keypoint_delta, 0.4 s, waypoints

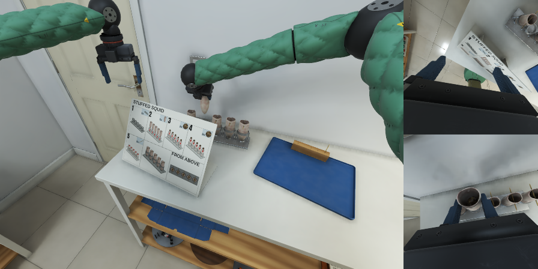R 14 402 782, 23 73 64, 94 0 -34, 44. L -296 267 653, 0 100 0, 100 0 0, 110. Base. Camera 641, 0 63 77, 100 0 0

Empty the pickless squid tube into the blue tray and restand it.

R576473455500523468482523475 L502500499499500501499499501 B500500500
